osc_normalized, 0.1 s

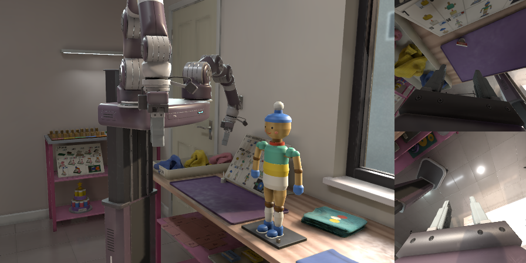R 304 -392 448, 0 0 -100, 68 -73 0, 45. L -60 688 242, -20 -11 -97, 45 -89 0, 64. Base. Camera 856 -1091 606, -52 84 -15, 85 53 1

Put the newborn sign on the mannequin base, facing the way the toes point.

[-0.001, 0.000, -0.031, 0.000, 0.000, 0.000, 0.05, -0.001, 0.000, -0.031, 0.000, 0.000, 0.000, -0.37, 0.000, 0.000, 0.000]
